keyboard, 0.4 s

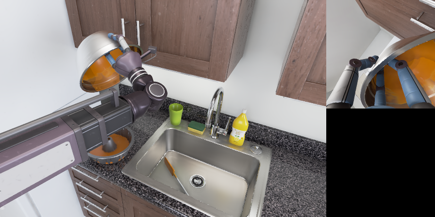R -168 219 719, -58 -48 66, -32 88 36, 0, tips 0 -13 146, 5 2 145, -4 1 145. Camera 1759, 1 56 83, 100 -1 0

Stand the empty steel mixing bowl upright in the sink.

> a24 f52 w28 k10 l8 z29
